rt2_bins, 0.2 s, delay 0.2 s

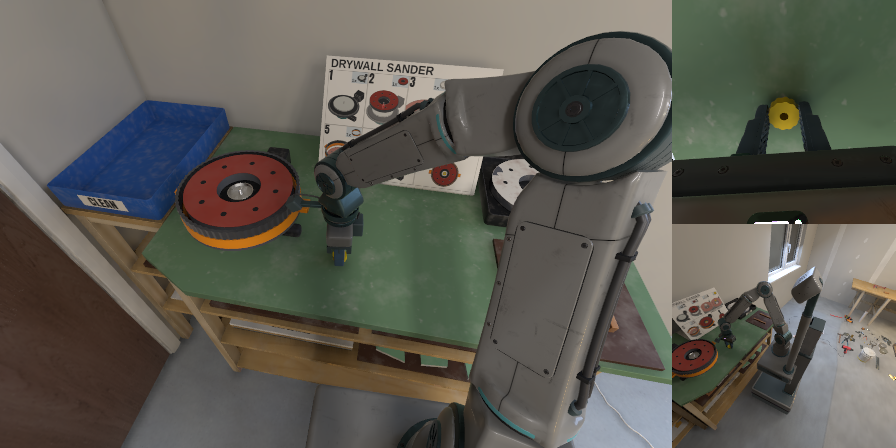R 420 212 21, 0 0 -100, 99 11 0, 30. Base. Head 8 48. Camera 1 161 592, 66 9 -75, 14 -99 0

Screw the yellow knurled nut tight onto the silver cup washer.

0 130 135 158 128 128 141 210 128 128 128 128 128
